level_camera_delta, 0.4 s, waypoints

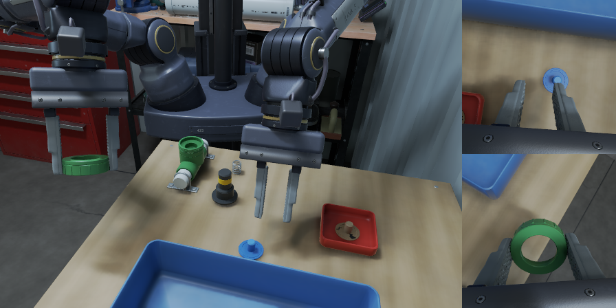R -188 282 385, 2 90 -44, -92 -16 -36, 56. L 68 362 382, -9 89 -44, -98 0 20, 30. Camera 433, 1 57 82, 100 -2 0

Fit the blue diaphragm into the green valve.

R500500500501499500490 L471509494499504500500
